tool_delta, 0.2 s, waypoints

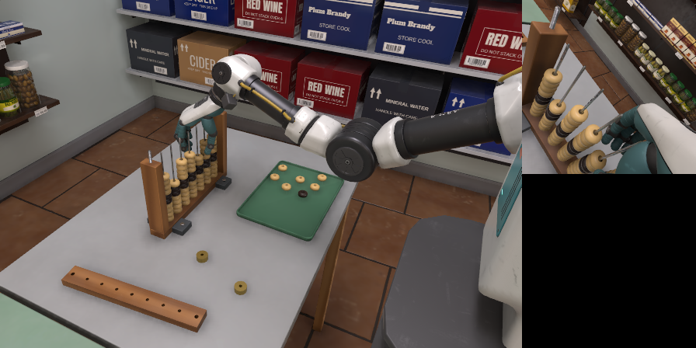R -132 510 840, 0 100 0, -100 0 3, 32, tips 14 23 124, 21 70 126, 3 70 125, -12 70 122, -28 72 109. Base. Camera 650, 3 57 82, 100 -4 0

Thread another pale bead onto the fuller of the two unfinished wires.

R500500460500500500499t501501500i500500500m500500500r500500500l500500500 B500500500
